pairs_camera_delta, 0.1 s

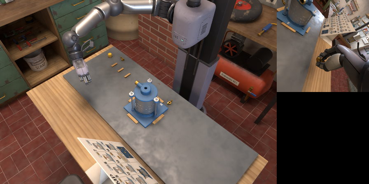R -243 -56 1003, 3 62 79, 38 72 -58, 7, tips 12 28 104, 20 48 106, 4 49 105, -9 36 47. Base. Camera 1755, -3 -62 -78

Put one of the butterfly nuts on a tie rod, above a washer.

position x=-1 y=+0 z=+1 grip=-7 thumb thumb_x=+2 thumb_y=+13 thumb_z=-4 index index_x=-2 index_y=-8 index_z=-3 middle middle_x=+0 middle_y=-4 middle_z=-2 ring ring_x=+0 ring_y=+0 ring_z=+0 | base forward=-2 left=+7 turn_left=+0.0
